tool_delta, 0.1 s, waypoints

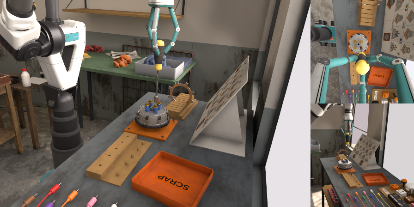R 22 168 851, 2 100 -1, 65 -2 -76, 26, tips 0 -20 199, 15 10 197, -17 11 199. Base. Camera 482, 2 40 92, 100 -4 0

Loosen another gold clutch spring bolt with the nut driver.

R496503504499498618486t499519495i485494495m527478487 B500500500
